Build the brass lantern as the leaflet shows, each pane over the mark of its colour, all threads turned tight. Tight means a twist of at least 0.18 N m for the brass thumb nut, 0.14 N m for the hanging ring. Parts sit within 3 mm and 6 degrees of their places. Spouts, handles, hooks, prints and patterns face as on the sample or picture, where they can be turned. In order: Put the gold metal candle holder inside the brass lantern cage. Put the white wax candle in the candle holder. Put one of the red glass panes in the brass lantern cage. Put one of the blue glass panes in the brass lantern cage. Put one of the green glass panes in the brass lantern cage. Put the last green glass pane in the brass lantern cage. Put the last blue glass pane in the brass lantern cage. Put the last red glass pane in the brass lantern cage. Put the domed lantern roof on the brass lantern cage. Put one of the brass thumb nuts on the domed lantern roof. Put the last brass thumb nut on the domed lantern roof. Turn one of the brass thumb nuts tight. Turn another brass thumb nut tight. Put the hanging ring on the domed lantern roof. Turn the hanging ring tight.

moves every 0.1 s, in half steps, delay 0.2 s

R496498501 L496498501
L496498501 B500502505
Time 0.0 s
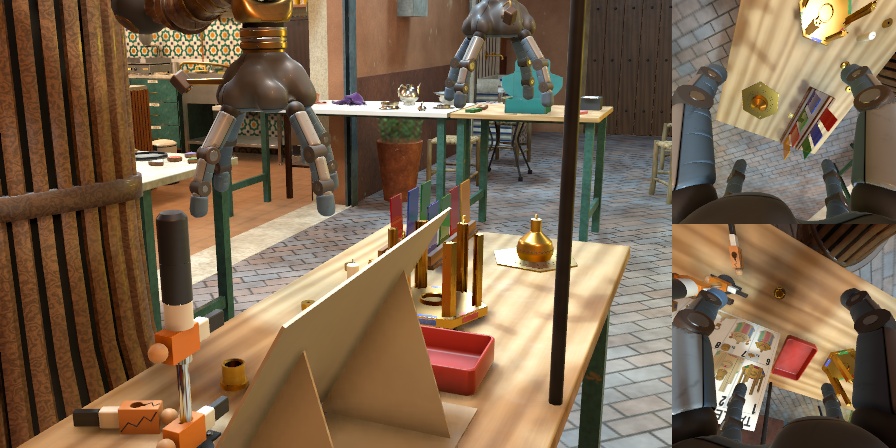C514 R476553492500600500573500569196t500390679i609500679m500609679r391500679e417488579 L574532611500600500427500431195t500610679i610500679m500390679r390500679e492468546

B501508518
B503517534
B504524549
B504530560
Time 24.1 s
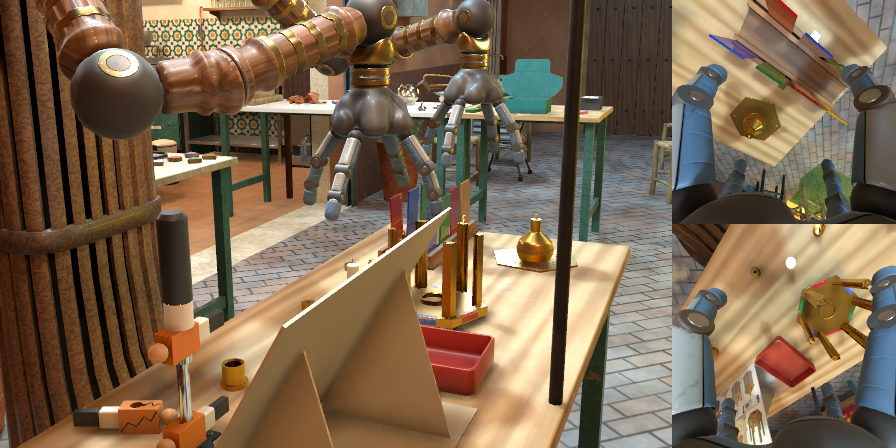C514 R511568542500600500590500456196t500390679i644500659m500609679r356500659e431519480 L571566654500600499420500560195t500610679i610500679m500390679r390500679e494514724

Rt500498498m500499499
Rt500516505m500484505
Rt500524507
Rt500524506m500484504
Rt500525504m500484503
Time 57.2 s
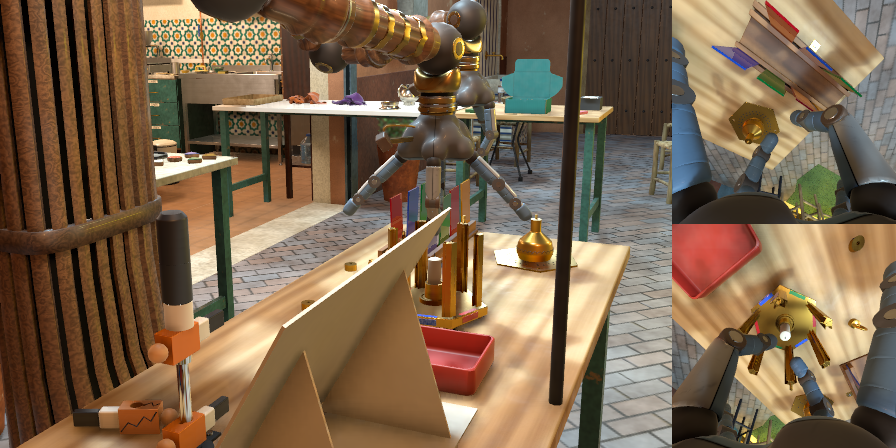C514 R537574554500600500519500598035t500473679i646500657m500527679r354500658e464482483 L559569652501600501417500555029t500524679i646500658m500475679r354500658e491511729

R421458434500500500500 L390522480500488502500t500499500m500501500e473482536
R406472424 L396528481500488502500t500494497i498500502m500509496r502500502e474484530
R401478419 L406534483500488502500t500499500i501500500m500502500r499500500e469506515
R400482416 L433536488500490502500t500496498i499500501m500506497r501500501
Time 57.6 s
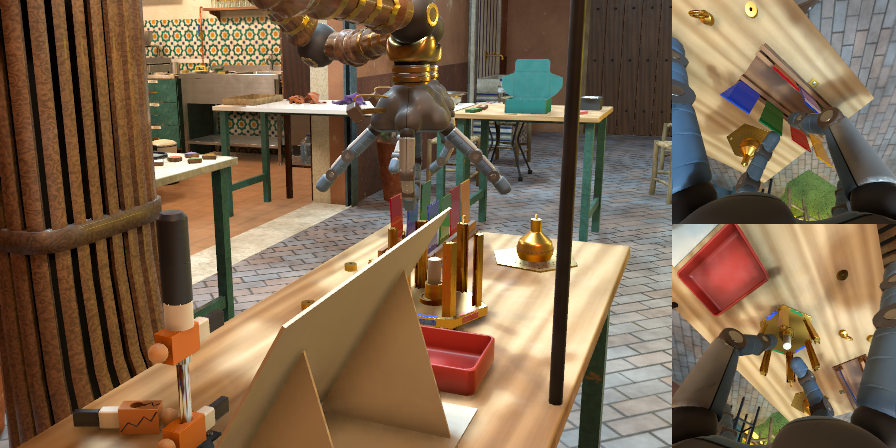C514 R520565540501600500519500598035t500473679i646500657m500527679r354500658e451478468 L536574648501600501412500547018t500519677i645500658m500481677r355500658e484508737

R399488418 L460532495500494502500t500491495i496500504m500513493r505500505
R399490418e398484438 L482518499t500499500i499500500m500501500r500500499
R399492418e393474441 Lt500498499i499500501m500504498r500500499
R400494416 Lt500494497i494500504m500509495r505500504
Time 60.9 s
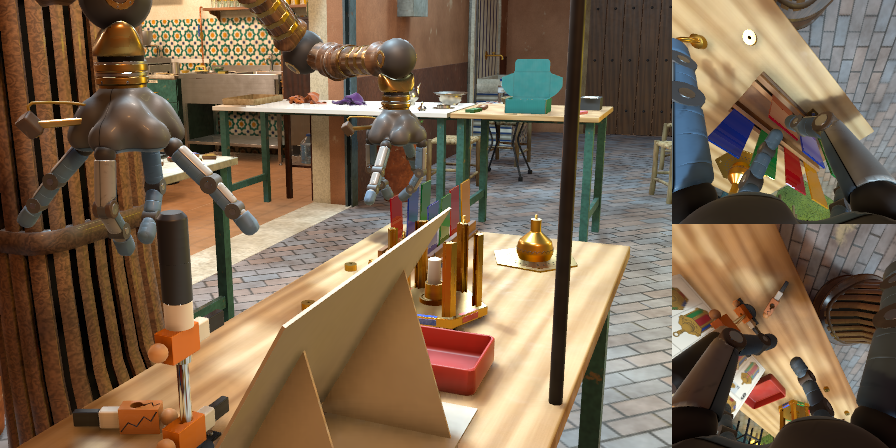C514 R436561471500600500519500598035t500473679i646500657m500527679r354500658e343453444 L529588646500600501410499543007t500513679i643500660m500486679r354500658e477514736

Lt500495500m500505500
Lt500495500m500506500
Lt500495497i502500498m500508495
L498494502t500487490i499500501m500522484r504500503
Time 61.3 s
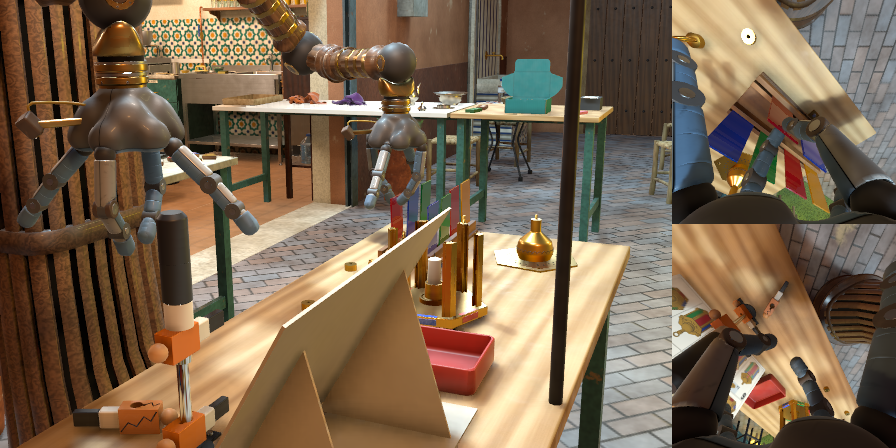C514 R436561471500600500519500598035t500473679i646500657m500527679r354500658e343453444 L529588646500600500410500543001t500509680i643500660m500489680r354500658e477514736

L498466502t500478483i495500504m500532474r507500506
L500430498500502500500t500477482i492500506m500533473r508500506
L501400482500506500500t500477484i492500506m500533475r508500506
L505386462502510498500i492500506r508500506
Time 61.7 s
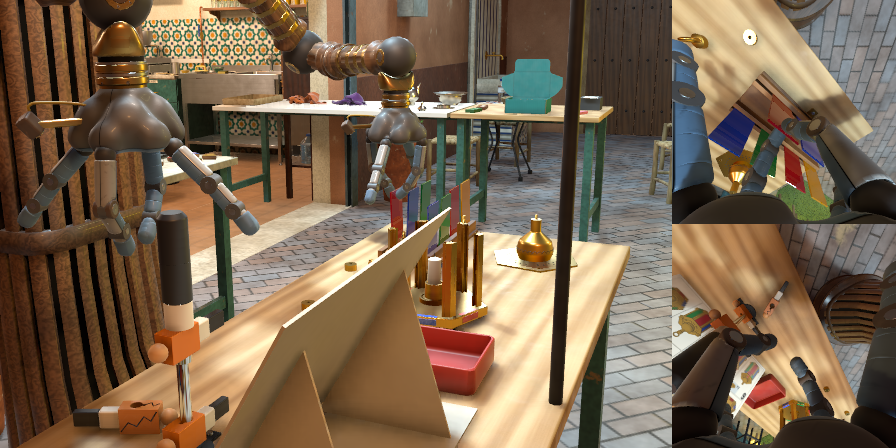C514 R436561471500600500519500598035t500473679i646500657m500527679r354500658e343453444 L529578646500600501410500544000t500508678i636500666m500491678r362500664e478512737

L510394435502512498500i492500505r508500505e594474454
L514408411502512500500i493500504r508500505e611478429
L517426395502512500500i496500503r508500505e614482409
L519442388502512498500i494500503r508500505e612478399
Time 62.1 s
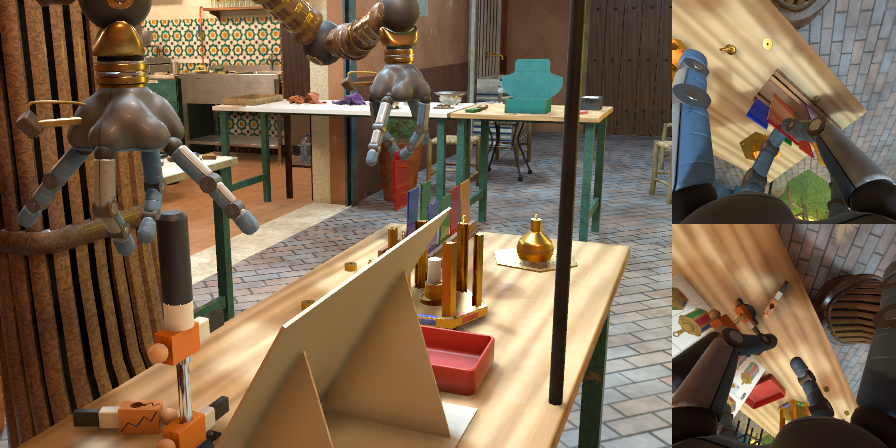C514 R436561471500600500519500598035t500473679i646500657m500527679r354500658e343453444 L532558633501600502414500551000t500508678i627500672m500491678r371500670e496507728

L517454385502512498500i496500502r508500504e616448401
L517460385502512498500i499500500e606440400
L520464382500512498500i497500501r504500502e586458388
L521470378500512498500i496500502r504500502e569472379
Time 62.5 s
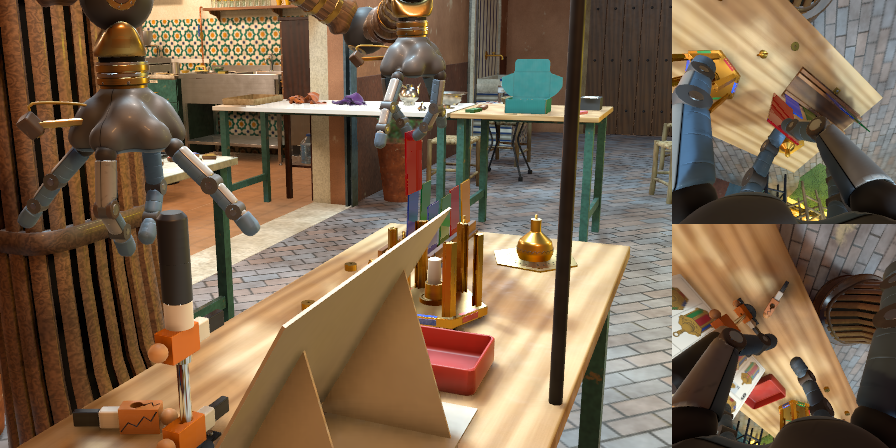C514 R436561471500600500519500598035t500473679i646500657m500527679r354500658e343453444 L537546605502600505419499559000t500508678i624500674m500491678r381500675e521498707

L521478374500512498500e560474375
L522482372498512498500i496500502e550470373
L522488372499512496500e538472373
L524492372499512496500e530468373
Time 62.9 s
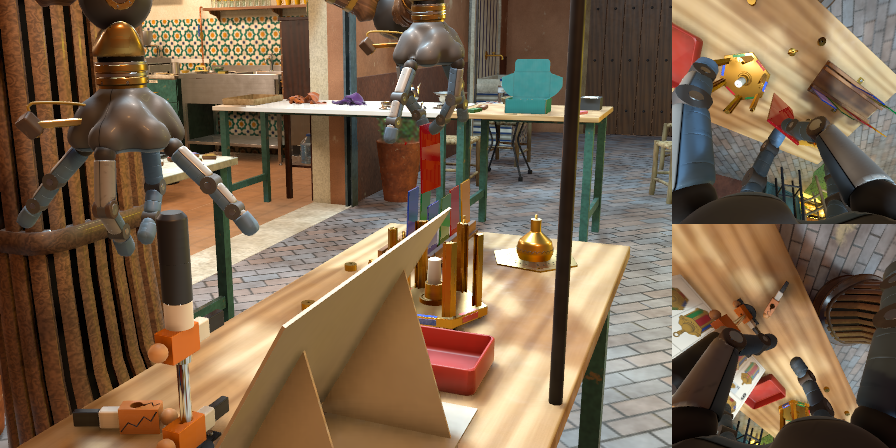C514 R436562471500600500519500598035t500473679i646500657m500527679r354500658e343453444 L541542581503600506424498565000t500508678i619500676m500491678r384500677e534491679

L521500374499512496500e529446377
L523508378499512496500e520442380
L519516400499510496500i498500500e504468399
L515526432498508498500e495494428
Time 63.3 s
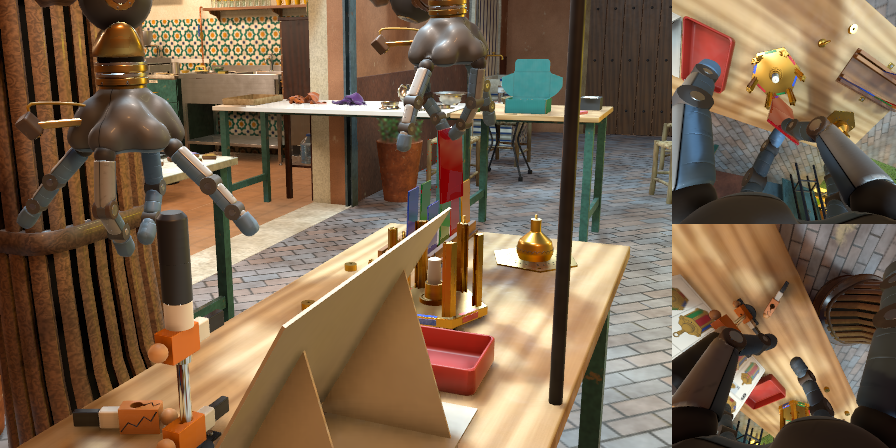C514 R436562471500600500519500598035t500473679i646500657m500527679r354500658e343453444 L547543549505600507431499572000t500508678i617500677m500491678r384500677e540481652

L508528467498506498500
L503526492
L501518504
L501508506
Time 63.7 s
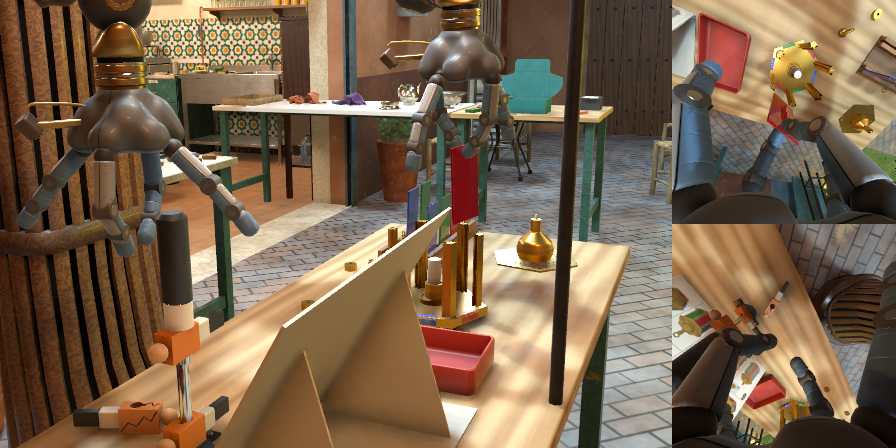C514 R436562471500600500519500598035t500473679i646500657m500527679r354500658e343453444 L548548542506600507434499575000t500508678i615500677m500491678r384500677e539481642

hold
hold
hold
hold
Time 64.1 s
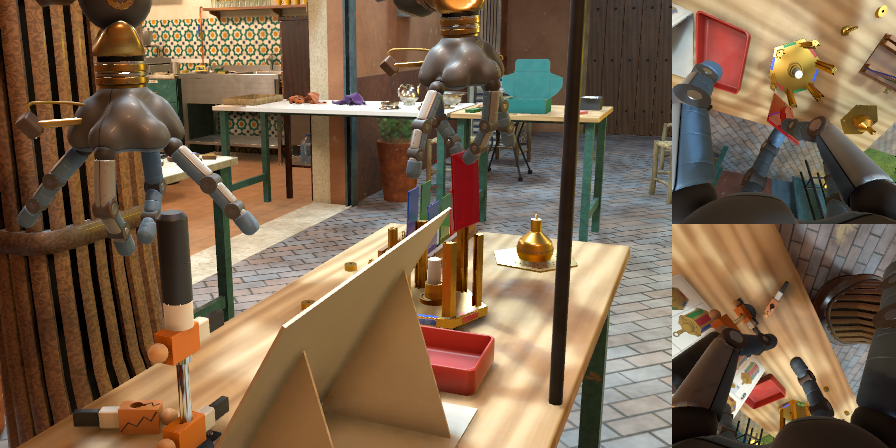C514 R436562471500600500519500598035t500473679i646500657m500527679r354500658e343453444 L548549542507600506434500575000t500508678i615500677m500491678r384500677e539482642

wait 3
L499498504
L501498506
hold
hold
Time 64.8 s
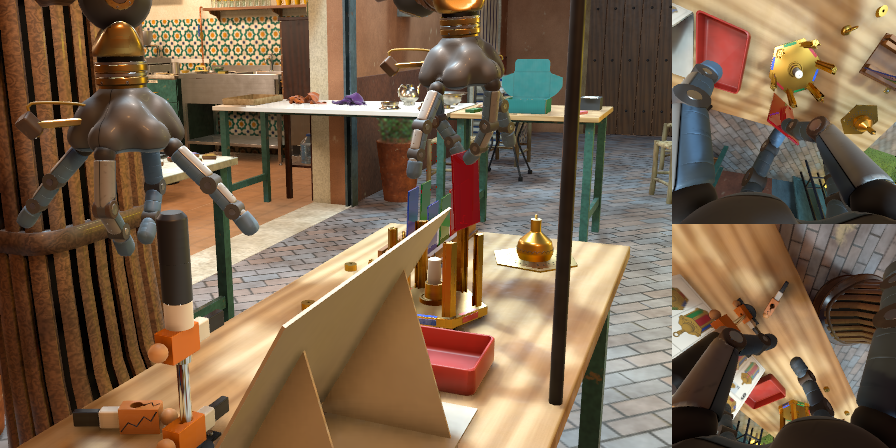C514 R436562471500600500519500598035t500473679i646500657m500527679r354500658e343453444 L548549542507600506434500575000t500508678i615500677m500491678r384500677e539482643

hold
L495508503
L495518503502500500500
L495520503
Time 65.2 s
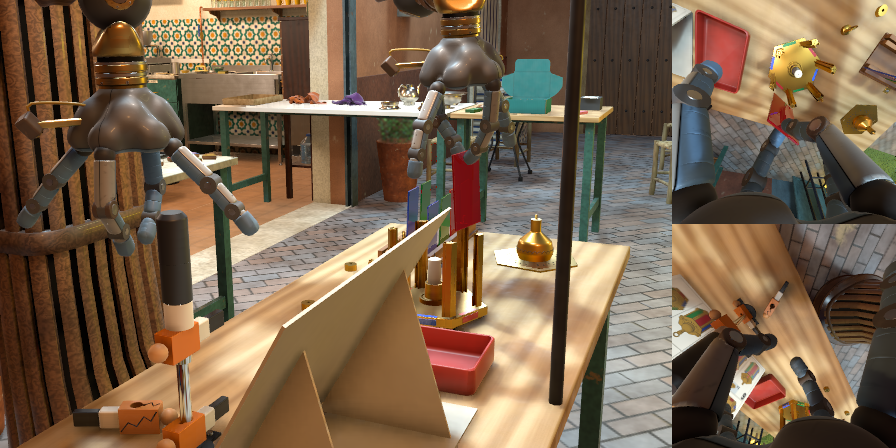C514 R436562471500600500519500598035t500473679i646500657m500527679r354500658e343453444 L548550542507600506434500575000t500508678i615500677m500491678r384500677e539482643

L498516502
L496512499
L494506499
L497504504498500502500
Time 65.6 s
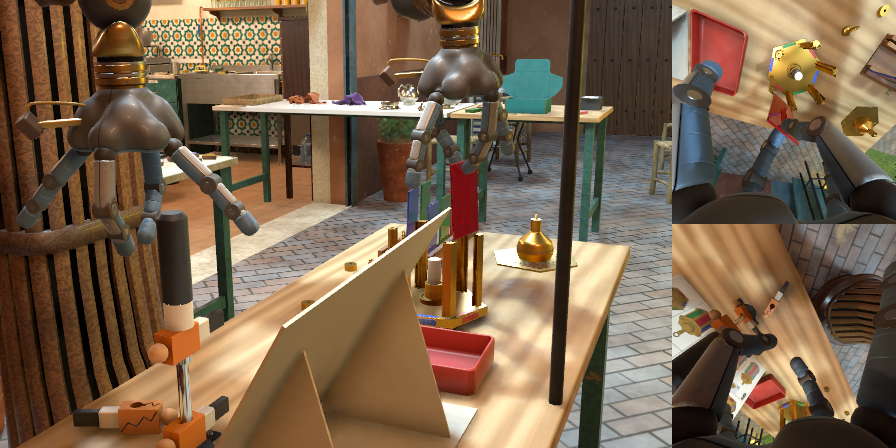C514 R436562471500600500519500598035t500473679i646500657m500527679r354500658e343453444 L548554542506600507433499575000t500508678i615500677m500491678r384500677e538484642

L503506507495500505500
L510508514492500509500
L513508517490500508500
L510504512493500507500
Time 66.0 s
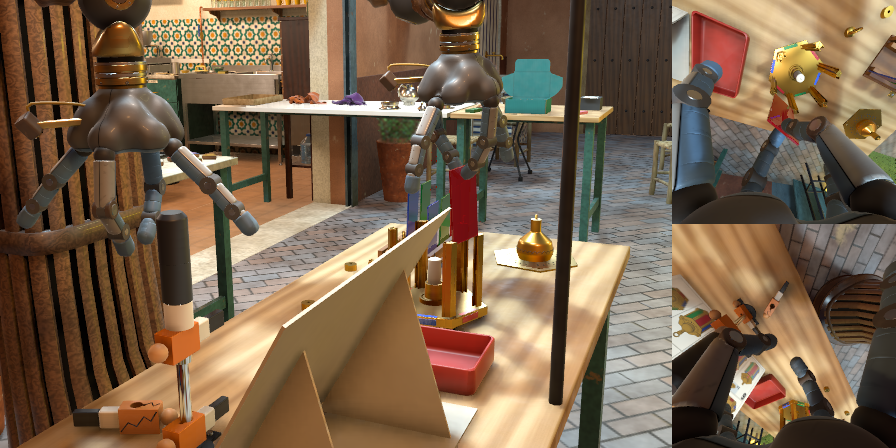C514 R436562471500600500519500598035t500473679i646500657m500527679r354500658e343453444 L548556543503600504434499575000t500508678i615500677m500491678r384500677e538486644

hold
L498498502
hold
hold
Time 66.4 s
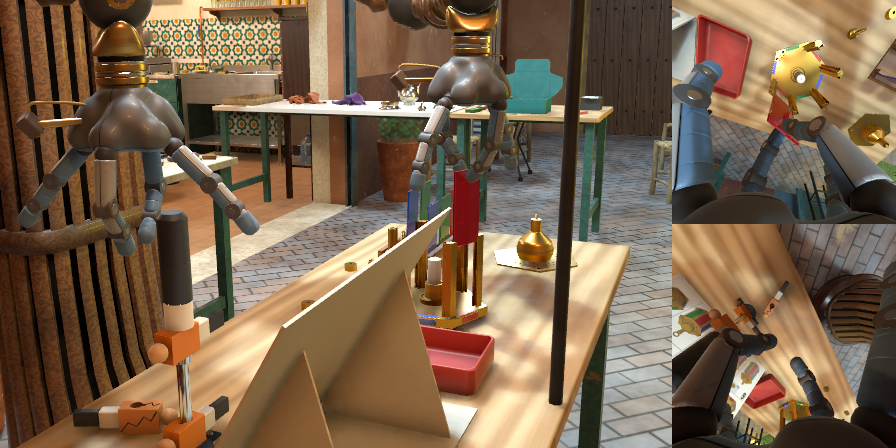C514 R436561471500600500519500598035t500473679i646500657m500527679r354500658e343453444 L550557544500600501434499575000t500508678i615500677m500491678r384500677e537488647

hold
L499522504e499500494
L499546504e494514491
L499562504e488528490
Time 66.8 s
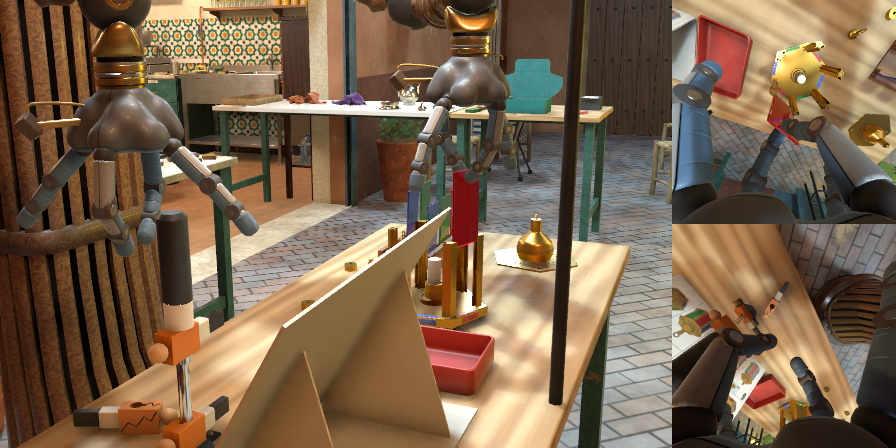C514 R436561471500600500519500598035t500473679i646500657m500527679r354500658e343453444 L550559544500600501434499575000t500508678i615500677m500491678r384500677e537488647

L498568502e486532489
L498572502e484532489
L499568504e484532489
L497558506e488526490
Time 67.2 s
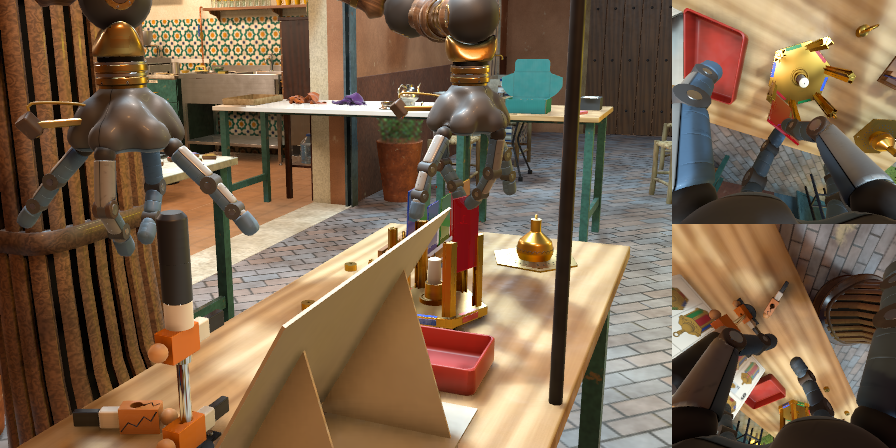C514 R436562471500600500519500598035t500473679i646500657m500527679r354500658e343453444 L549572544499600502434498575000t500508678i615500677m500491678r384500677e534494646

L499544504
L500530502
L498518502
L497508504
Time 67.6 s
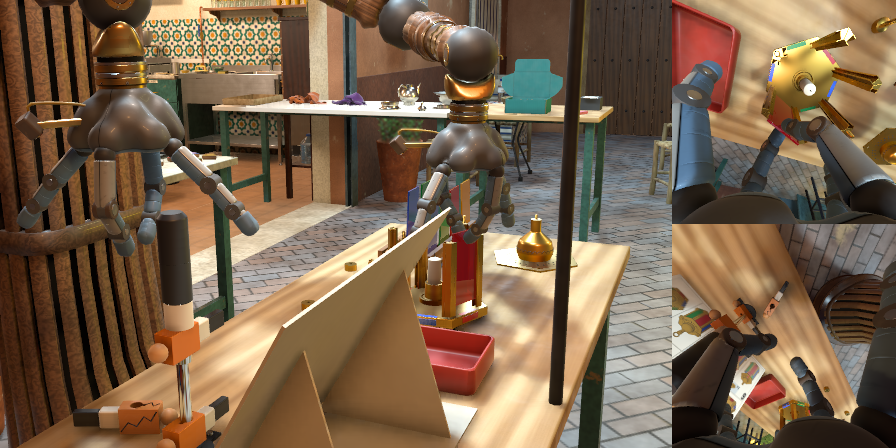C514 R436562471500600500519500598035t500473679i646500657m500527679r354500658e343453444 L550584544500600502434499575000t500508678i615500677m500491678r384500677e532499645

hold
hold
L500500502
Lt500483489m500526482
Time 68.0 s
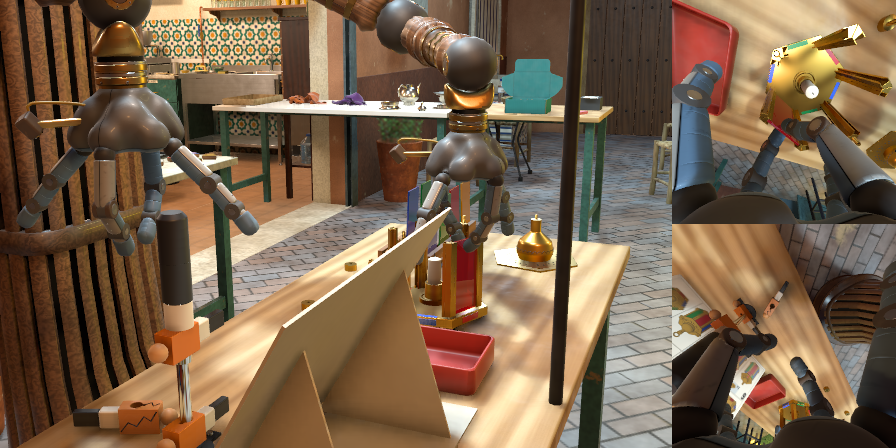C514 R436562471500600500519500598035t500473679i646500657m500527679r354500658e343453444 L550585544500600501434499575000t500509678i615500677m500490678r384500677e532499645

Lt500494497m500509495
Lt500501500m500499500
Lm500499500
L499496504t500502499m500499499
L499470504t500502499m500498499
L499442506t500506500i507500497m500494500r493500497
L499436516500496500500t500508501i519500490m500491501r483500491e514472511
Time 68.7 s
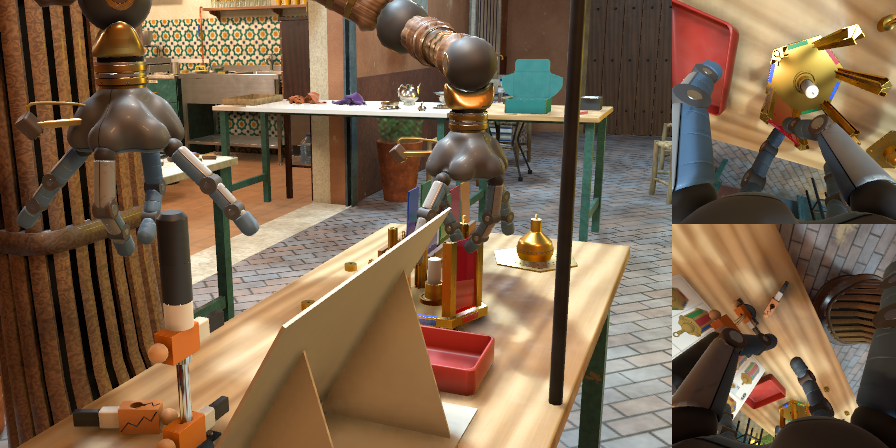C514 R436562471500600500519500598035t500473679i646500657m500527679r354500658e343453444 L550581544500600501434499575004t500512677i615500677m500488678r384500677e532499646

L498444534500494500500t500507501i520500489m500493501r483500490e513476527
L496458564500492500500i519500488r485500490e507492558
L497468595500488500500i513500490r488500491e502502586
L495478615500486502500i508500493r489500491e493508604
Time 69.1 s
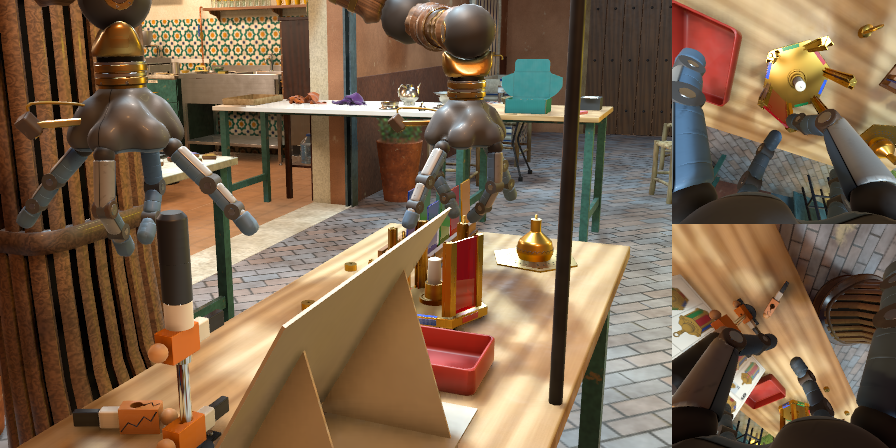C514 R436562471500600500519500598035t500473679i646500657m500527679r354500658e343453444 L549570554501600501430500571019t500519679i639500663m500480679r364500666e535495654

L493484623500484502500i505500496e485510611
L493492625500484502500r495500496e477512612
L493496625502484502500e470512608
L493502625502484502500e462510607
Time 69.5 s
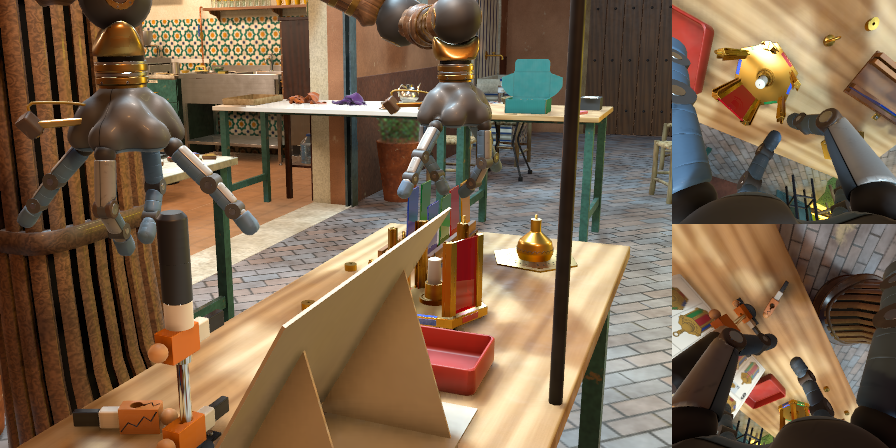C514 R436561471500600500519500598035t500473679i646500657m500527679r354500658e343453444 L548567580500600500422501563020t500520679i646500658m500480679r354500658e531497680

L495508625502484502500e454510607
L495514625502484500500e448508604
L493520623500484500500e443506599
L495530615500486502500
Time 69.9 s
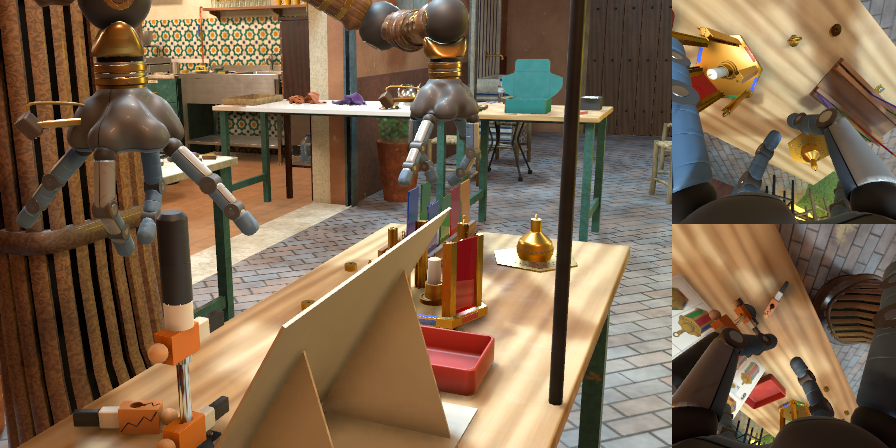C514 R436562471500600500519500598035t500473679i646500657m500527679r354500658e343453444 L547569603500600500416500554020t500520679i646500658m500480679r354500657e521499704

L495538603502486502500
L495542572502488500500
L497540540502492500500
L499526516
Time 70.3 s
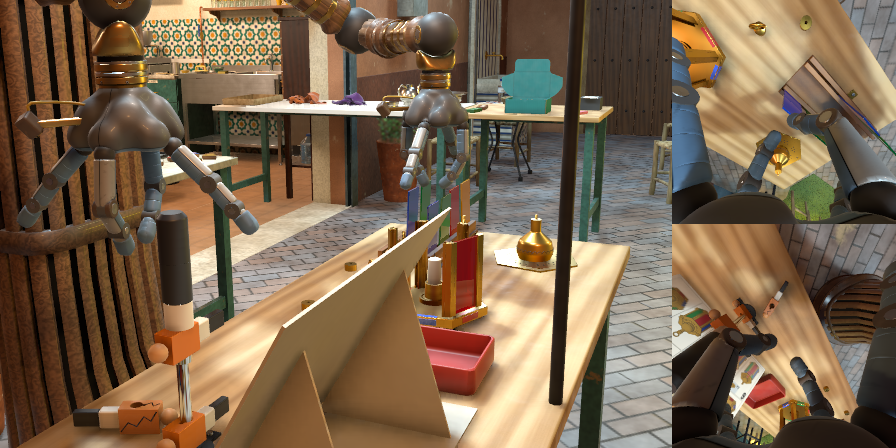C514 R436561471500600500519500598035t500473679i646500657m500527679r354500658e343453444 L546577624500600499411500545020t500520679i646500658m500480679r354500658e507502721

hold
hold
hold
hold
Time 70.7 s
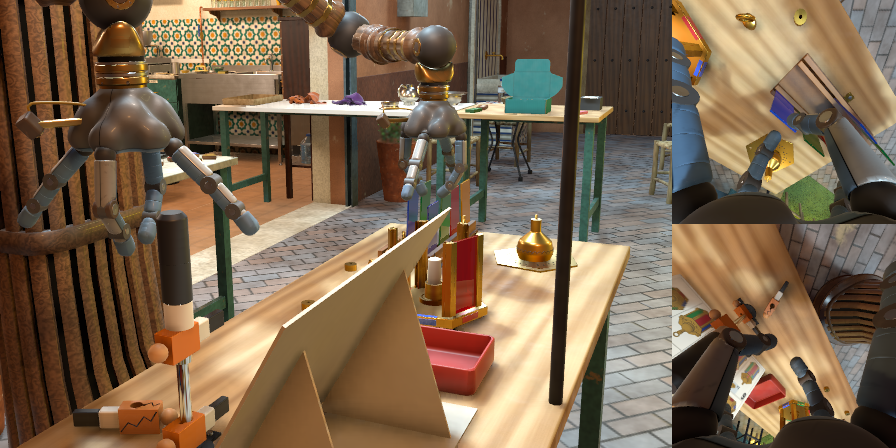C514 R436562471500600500519500598035t500473679i646500657m500527679r354500658e343453444 L546580626500600500410500544020t500520679i646500658m500480679r354500658e506503722

L500500502
hold
hold
hold
L498498502
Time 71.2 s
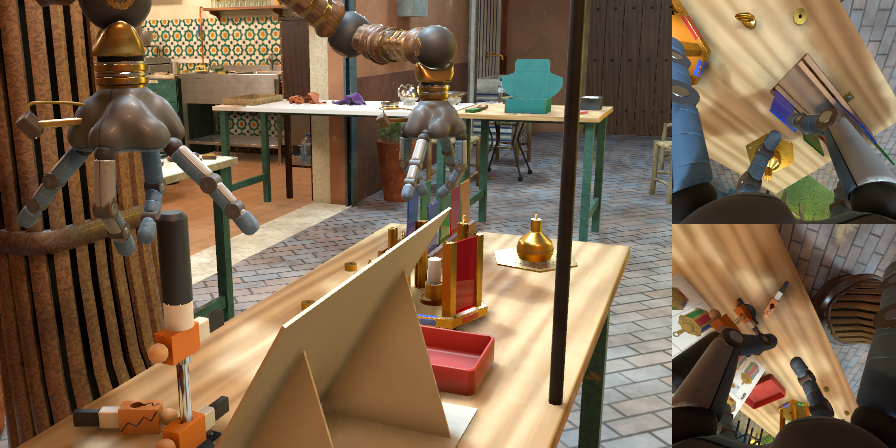C514 R436561471500600500519500598035t500473679i646500657m500527679r354500658e343453444 L546580626500600500410500544020t500520679i646500658m500480679r354500658e506503722

hold
L496498499
hold
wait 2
L500518502t500496500m500505500
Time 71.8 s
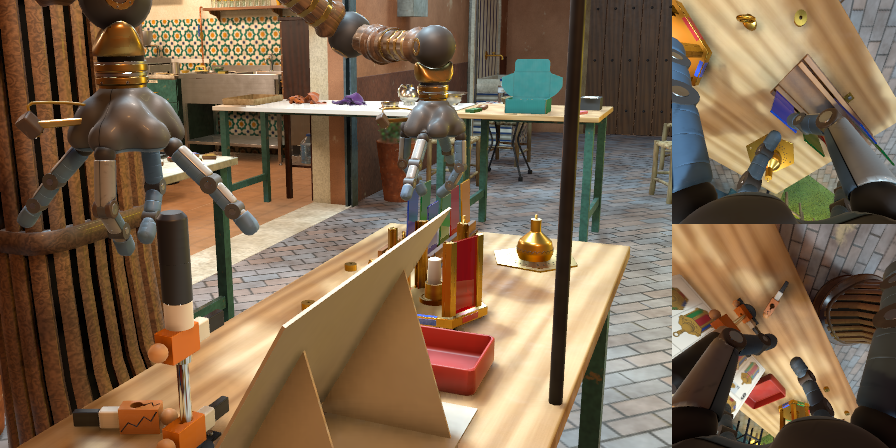C514 R436561471500600500519500598035t500473679i646500657m500527679r354500658e343453444 L546580626500600500410500544020t500520679i646500658m500480679r354500658e506503722

L502538502498498500500
L502538502t500496500m500505500
L500528502t500496500m500505500e499506494
L498514502500502498500t500496500m500505500
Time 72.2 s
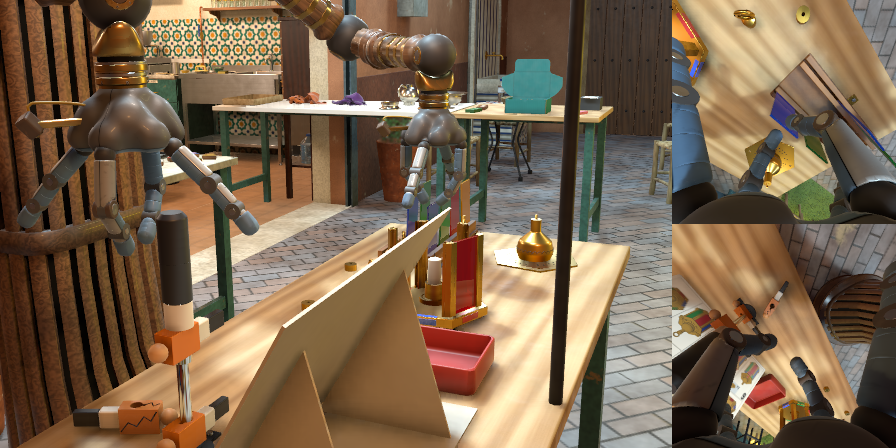C514 R436561471500600500519500598035t500473679i646500657m500527679r354500658e343453444 L546586626500600499410500543012t500516679i646500658m500484679r354500658e504506721

L498504502t500495500m500506500
L498500502500500500500t500495500m500506499
L500500502500498500500t500495500m500506499
Lt500496497m500508495
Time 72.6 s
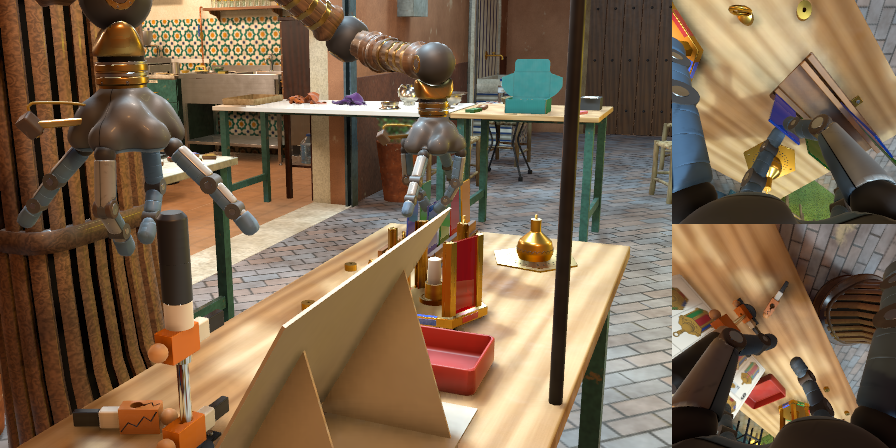C514 R436562471500600500519500598035t500473679i646500657m500527679r354500658e343453444 L546588626500600500410500544001t500511679i646500658m500490680r354500658e505506721

L498494502t500487491i497500503m500522485r504500503
L498466502t500479484i493500506m500533474r508500506
L498436498500504500500t500477483i492500507m500534473r508500506
L494422477500518500500t500477484i492500506r508500506
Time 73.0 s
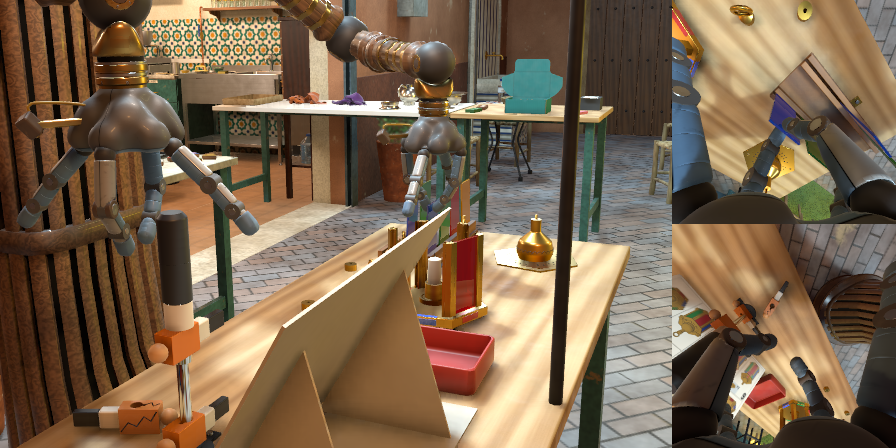C514 R436562471500600500519500598035t500473679i646500657m500527679r354500658e343453444 L546583626500600500410500543000t500509678i641500662m500492678r360500662e505505721

L489420451502532500500i492500506r508500506e557458468
L484420422502544498500i492500506r508500505e576452443
L481422403502552498500i492500505r508500505e583448424
L479426392502554498500i495500503r508500505
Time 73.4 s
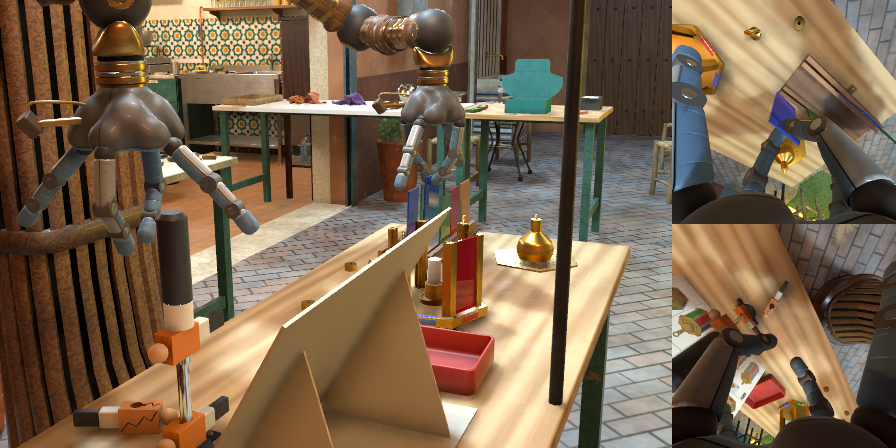C514 R436561471500600500519500598035t500473679i646500657m500527679r354500658e343453444 L545568615501600501421501562000t500509678i633500668m500492678r368500668e516497715

L479428392502552498500r508500505
L478432390501552496500i495500503r509500505
L478436390501554496500e559450391
L476440388500554498500r505500502e552448386
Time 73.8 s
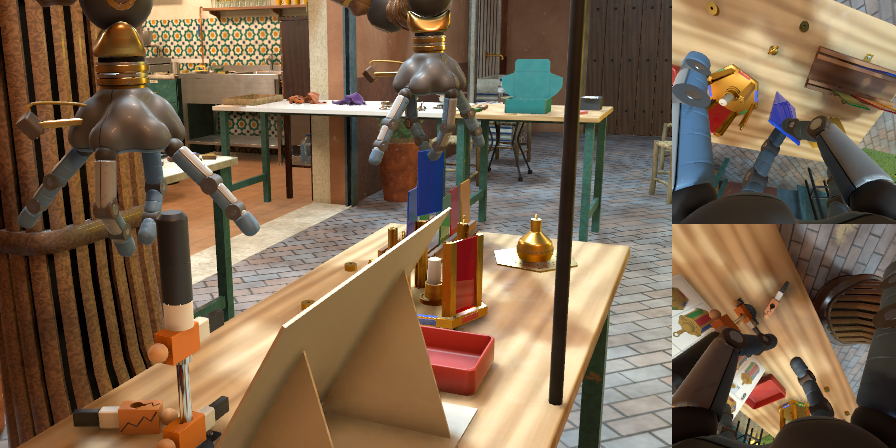C514 R436562471500600500519500598035t500473679i646500657m500527679r354500658e343453444 L541553591504600502452500588000t500509678i627500672m500492678r378500674e532487694

L477444384498552498500r504500502e542452386
L477452382499552496500
L477462382499552496500
L476482386498550498500
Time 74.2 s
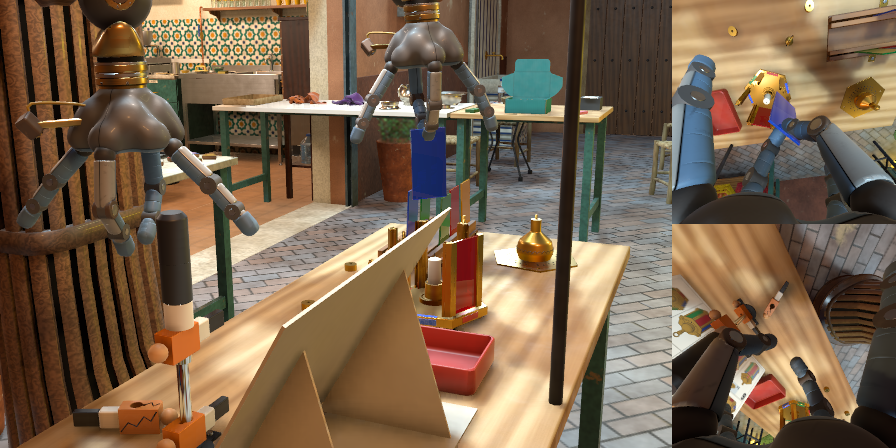C514 R436562471500600500519500598035t500473679i646500657m500527679r354500658e343453444 L536541565506600501491500600000t500509678i623500674m500492678r384500677e541476669

L479504396496546497500e502486403
L486530430496538497500
L494546468496528497500
L499542494498514498500
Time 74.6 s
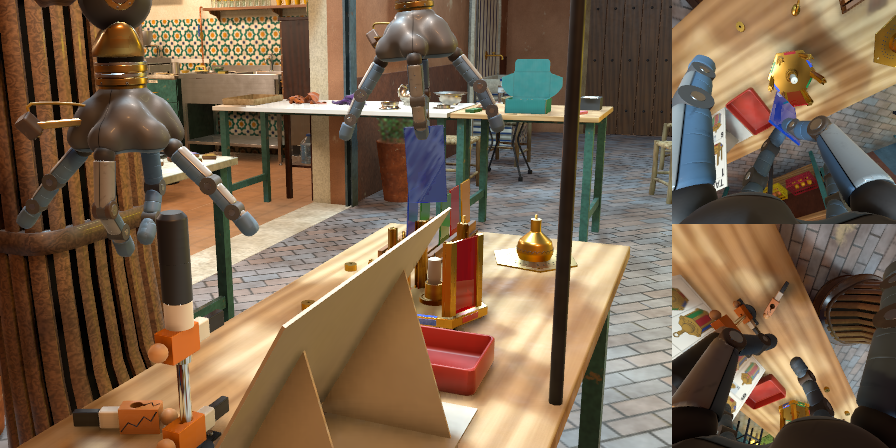C514 R436562471500600500519500598035t500473679i646500657m500527679r354500658e343453444 L531541543508600498526500597000t500509678i623500674m500492678r384500677e542472648

L499530504
L499514506
L499504504
L500500502498500500500
